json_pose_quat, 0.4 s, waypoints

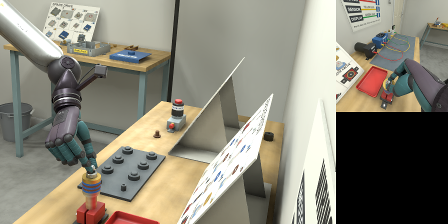R 351 -328 139, 25 -47 -85, -87 -49 2, 4, tips 15 29 125, 17 52 126, 6 45 63, -10 43 56, -22 42 51. Base. Camera -58 -939 536, 68 65 -34, 71 -70 8
{"arm": {"position": [0.351, -0.328, 0.139], "rotation": [0.146, 0.832, -0.481, 0.235], "gripper": 0.004, "thumb": [0.015, 0.029, 0.125], "index": [0.017, 0.052, 0.126], "middle": [0.006, 0.045, 0.063], "ring": [-0.010, 0.043, 0.056], "little": [-0.022, 0.042, 0.051]}, "base": [0.000, 0.000, 0.000]}

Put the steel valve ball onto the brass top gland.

{"arm": {"position": [0.352, -0.328, 0.139], "rotation": [0.146, 0.832, -0.480, 0.235], "gripper": 0.038, "thumb": [0.015, 0.004, 0.127], "index": [0.019, 0.094, 0.128], "middle": [0.005, 0.060, 0.113], "ring": [-0.010, 0.042, 0.058], "little": [-0.022, 0.041, 0.052]}}
